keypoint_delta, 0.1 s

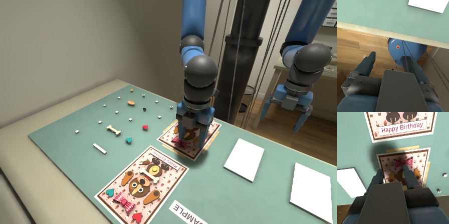R 77 378 375, 0 100 1, -84 -1 55, 57. L 391 369 453, 0 100 0, -80 0 59, 94. Base. Camera 423, 1 59 81, 100 -1 0

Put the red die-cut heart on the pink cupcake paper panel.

R480495510485500521518500478 L500500500 B500500500
